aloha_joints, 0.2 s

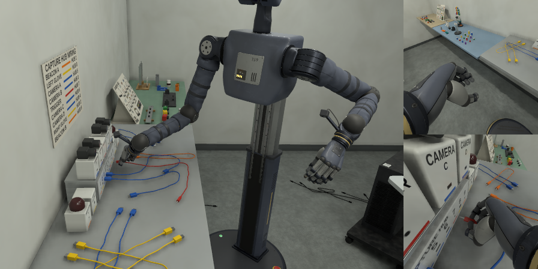R joints 9 13 -4 75 -32 -94 146, 449 -448 26, 35 -35 -87, -70 -71 0, 0, tips 18 36 106, 19 56 108, 6 40 64, -10 38 59, -21 38 54. L joints -65 28 47 137 73 -44 18, 265 371 241, 19 -49 -85, -93 -36 0, 30, tips 15 -24 124, 21 -69 125, 4 -69 125, -12 -70 122, -27 -72 109. Torso joints 908. Base. Camera 1240 690 776, -71 -58 -40, -65 76 5
[-1.128, 0.495, 0.825, 2.391, 1.276, -0.769, 0.314, 0.31, 0.015, -0.024, 0.124, 0.021, -0.069, 0.125, 0.004, -0.069, 0.125, -0.012, -0.070, 0.122, -0.027, -0.072, 0.109, 0.155, 0.222, -0.074, 1.309, -0.552, -1.641, 2.556, 0.00, 0.018, 0.036, 0.106, 0.019, 0.056, 0.108, 0.006, 0.040, 0.064, -0.010, 0.038, 0.059, -0.021, 0.038, 0.054, 0.908, 0.000, 0.000, 0.000]

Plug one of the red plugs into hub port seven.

[-1.127, 0.496, 0.824, 2.391, 1.274, -0.770, 0.315, 0.31, 0.015, -0.024, 0.124, 0.021, -0.069, 0.126, 0.004, -0.069, 0.125, -0.012, -0.070, 0.122, -0.027, -0.072, 0.109, 0.179, 0.221, -0.069, 1.273, -0.549, -1.631, 2.559, 0.00, 0.021, 0.056, 0.092, 0.023, 0.035, 0.092, 0.006, 0.040, 0.064, -0.010, 0.037, 0.059, -0.020, 0.038, 0.054, 0.908, 0.000, 0.000, 0.000]
